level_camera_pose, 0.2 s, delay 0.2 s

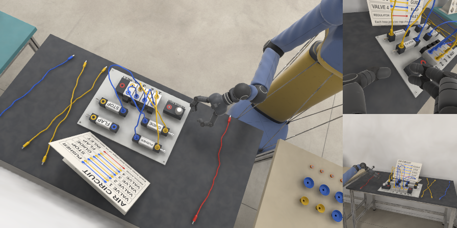R 241 1116 379, -67 70 -23, -46 -15 87, 40, tips 0 -32 158, 15 31 160, -15 31 160. Base. Camera 1251, 10 94 32, 99 -10 0
R560779345433570477454485587040t500500500i500500500m500500500 B500500500

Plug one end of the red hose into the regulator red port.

R572782351455585474434487574040
